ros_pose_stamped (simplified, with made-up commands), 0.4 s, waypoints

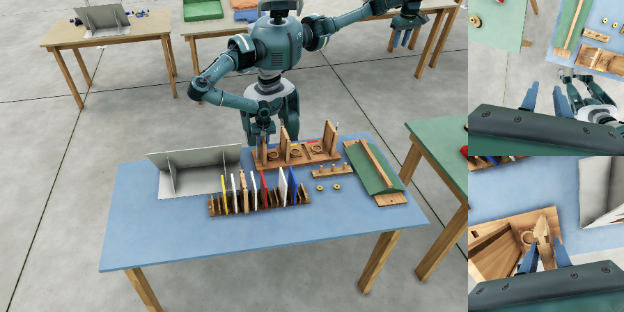R 324 -253 141, 0 0 -100, -31 -95 0, 30. L 432 380 529, 0 0 -100, -30 -95 -1, 30. Base. Camera 1333 -864 1203, -66 29 -69, 45 89 -5
right_pose: {position: {x: 0.3238, y: -0.2534, z: 0.1406}, orientation: {x: -0.987, y: 0.159, z: 0.000, w: 0.000}}
right_gripper: {position: 0.0295}
left_pose: {position: {x: 0.4316, y: 0.3801, z: 0.5289}, orientation: {x: -0.988, y: 0.153, z: -0.001, w: 0.003}}
left_gripper: {position: 0.0295}
base: {forward: 0.0000, left: 0.0000, turn_left: 0.000}

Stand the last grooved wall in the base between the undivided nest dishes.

right_pose: {position: {x: 0.3348, y: -0.2647, z: 0.2052}, orientation: {x: -0.987, y: 0.159, z: 0.000, w: 0.000}}
right_gripper: {position: 0.0335}
left_pose: {position: {x: 0.4312, y: 0.3801, z: 0.5288}, orientation: {x: -0.988, y: 0.153, z: -0.001, w: 0.003}}
base: {forward: 0.0002, left: -0.0001, turn_left: 0.000}
